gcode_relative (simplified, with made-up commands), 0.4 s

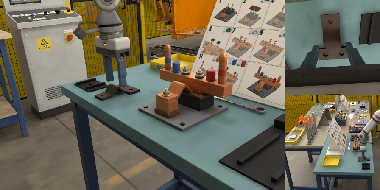R 497 -135 893, 1 0 -100, -19 98 0, 58. Base. Camera 253 -817 1120, 40 84 -36, 89 -45 -6

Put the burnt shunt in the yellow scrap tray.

G91 G1 X0.7 Y-0.2 Z-19.3 A0.0 B0.0 C0.0 S49.6
